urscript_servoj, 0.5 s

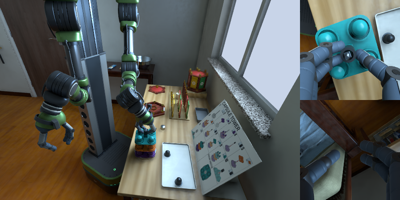R joints 41 -1 132 -32 -103 -142, 309 -500 261, -1 0 -100, 9 100 0, 31, tips 0 -24 145, 12 24 147, -12 23 147. L joints -53 32 66 -40 -89 -129, 485 -168 159, -8 28 -96, 99 13 -4, 15, tips 0 16 146, 12 -16 147, -12 -17 147. Torso joints 664. Base. Camera 809 -675 722, -44 73 -53, 85 53 3
servoj([0.7226, -0.0218, 2.3054, -0.5670, -1.7890, -2.4699]) # right
rq_move(193) # right
set_thumb([0.000, -0.024, 0.145]) # right
set_index([0.012, 0.024, 0.147]) # right
set_middle([-0.012, 0.023, 0.147]) # right
servoj([-0.9179, 0.5605, 1.1445, -0.6922, -1.5527, -2.2477]) # left
rq_move(225) # left
set_thumb([0.000, 0.016, 0.146]) # left
set_index([0.012, -0.016, 0.147]) # left
set_middle([-0.012, -0.017, 0.147]) # left
set_torso([0.664])
set_base([0.000, 0.000, 0.0000])

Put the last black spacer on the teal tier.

rq_move(178) # right
set_thumb([0.000, -0.028, 0.145]) # right
set_index([0.012, 0.027, 0.147]) # right
set_middle([-0.012, 0.027, 0.147]) # right
rq_move(203) # left
set_thumb([0.000, 0.022, 0.146]) # left
set_index([0.012, -0.022, 0.147]) # left
set_middle([-0.012, -0.022, 0.147]) # left
set_base([0.000, 0.000, 0.0002])
